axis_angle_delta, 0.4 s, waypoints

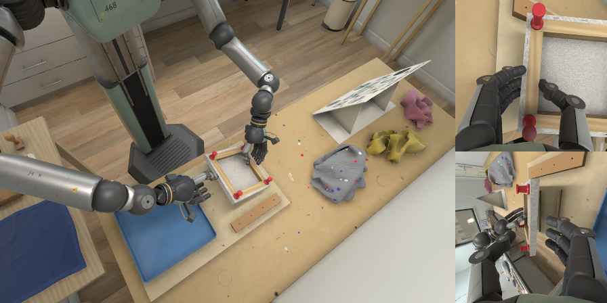R 579 -171 1022, 27 75 -61, -13 -60 -79, 51, tips 0 -36 145, 23 32 147, 0 33 147, -23 32 147. L 610 45 903, 33 -51 -80, -25 -86 45, 23, tips 0 20 143, 23 -17 145, 0 -21 146, -23 -21 146. Camera 759 -347 1751, -26 38 -89, 76 65 5

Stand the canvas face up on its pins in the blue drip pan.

right position: -0.3 1.7 -0.4; rotation: 0.99 0.16 0.05 8.4; gripper: 5.1; thumb: 0.0 0.1 0.0; index: 0.0 0.0 0.0; middle: 0.0 0.1 0.0; ring: 0.0 0.0 0.0
left position: 0.0 0.0 1.2; rotation: -0.96 0.28 -0.07 6.5; gripper: 0.8; thumb: 0.0 -3.2 -1.8; index: 0.0 1.5 -0.6; middle: 0.0 2.1 -0.8; ring: 0.0 2.3 -0.9
